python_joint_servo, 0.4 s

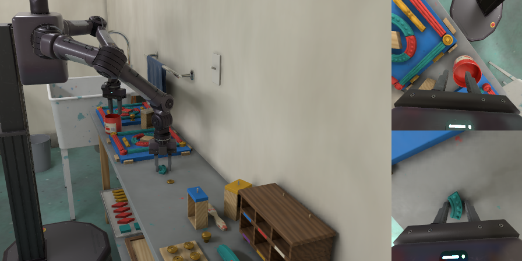R joints 81 53 -122 82 -51 -1 44, 463 -360 12, 0 0 -100, 97 -24 0, 39. L joints 91 39 -116 121 -67 -12 35, 353 138 120, 0 0 -100, -72 69 0, 40. Torso joints 799. Base. Camera 88 -1805 719, 32 88 -34, 94 -33 0
right.servo_j([1.414, 0.928, -2.123, 1.437, -0.887, -0.015, 0.774])
right.gripper.move(0.039)
left.servo_j([1.594, 0.684, -2.031, 2.105, -1.168, -0.212, 0.612])
left.gripper.move(0.040)
torso.move(0.799)
base.move(0.000, 0.000, 0.000)

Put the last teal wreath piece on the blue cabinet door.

right.servo_j([1.411, 0.923, -2.122, 1.426, -0.886, -0.008, 0.769])
right.gripper.move(0.000)
